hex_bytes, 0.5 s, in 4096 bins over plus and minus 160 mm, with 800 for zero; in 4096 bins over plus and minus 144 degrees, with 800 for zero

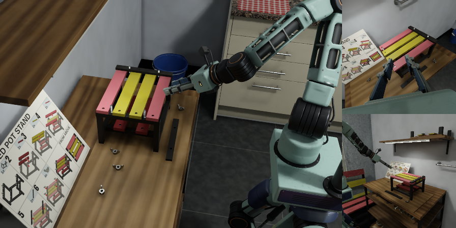R 49 757 1062, -67 60 43, 55 1 84, 42. Base. Camera 1064, 3 64 77, 100 -5 0

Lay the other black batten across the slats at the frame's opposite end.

6308068CD76A7FB86EB25800805800
